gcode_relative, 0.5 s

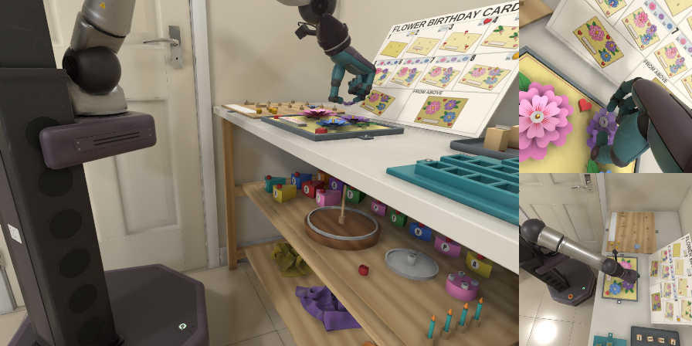R 384 -498 832, 0 0 -100, 82 -58 0, 19, tips 17 22 106, 17 69 108, 7 44 68, -9 41 61, -21 40 55. Base. Camera -352 -697 901, 81 50 -31, 52 -85 0

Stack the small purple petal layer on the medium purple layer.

G91 G1 X-11.7 Y-10.7 Z-9.9 A-0.3 B0.2 C-1.7 S16.9
